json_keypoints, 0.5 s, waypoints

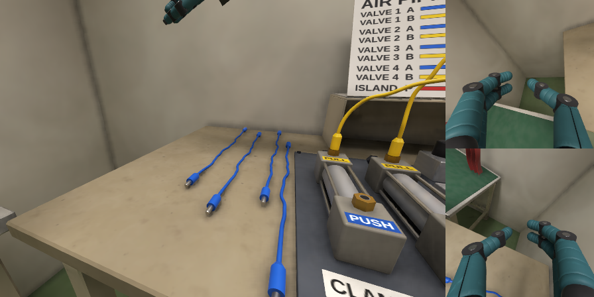R 656 -136 338, 64 63 -45, 76 -42 50, 24, tips 0 -21 146, 12 20 147, -12 20 146. L 572 188 344, 87 -21 -44, -44 -74 -51, 24, tips 0 21 145, 12 -20 147, -12 -20 147. Base. Head -25 20. Camera 186 -39 195, 85 -40 -34, -42 -91 0
{"right": {"points": [579.3, -210.8, 391.8, 639.1, -126.6, 326.7, 672.5, -144.9, 348.7], "thumb": [0.0, -21.0, 145.5], "index": [11.5, 20.2, 146.9], "middle": [-11.5, 20.0, 146.3]}, "left": {"points": [467.6, 213.3, 397.3, 562.6, 172.0, 332.7, 581.9, 205.0, 355.4], "thumb": [0.0, 21.3, 145.3], "index": [11.5, -20.3, 146.7], "middle": [-11.5, -20.2, 146.6]}, "base": [0.0, 0.0, 0.000], "head": [-0.435, 0.348]}

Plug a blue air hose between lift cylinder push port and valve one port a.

{"right": {"points": [582.8, -318.2, 344.3, 608.3, -251.8, 245.1, 647.1, -250.2, 266.0], "thumb": [0.0, -20.9, 145.5], "index": [11.5, 20.1, 146.9], "middle": [-11.5, 19.9, 146.4]}, "left": {"points": [391.3, 82.6, 349.0, 455.5, 48.2, 251.1, 482.1, 79.9, 267.5], "index": [11.5, -20.4, 146.4], "middle": [-11.5, -20.1, 146.6]}, "base": [0.2, 0.1, 0.000], "head": [-0.435, 0.347]}
